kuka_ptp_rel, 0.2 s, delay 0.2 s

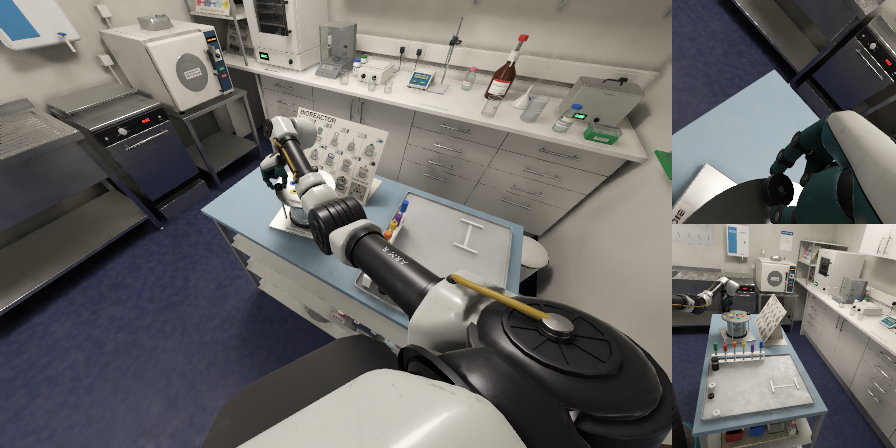R joints 61 -5 45 24 -80 -44, 683 -104 185, 0 0 -100, 66 75 0, 11, tips 6 27 124, 22 62 126, 7 45 70, -10 42 62, -22 41 56. Torso joints 449. Base. Head -25 50. Camera 64 -35 688, 58 -27 -77, -42 -91 0

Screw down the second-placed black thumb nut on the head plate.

GRIP(0.0)
SET_thumb({thumb_x 0.0, thumb_y -6.0, thumb_z 0.8})
SET_index({index_x -1.2, index_y 6.3, index_z 1.2})
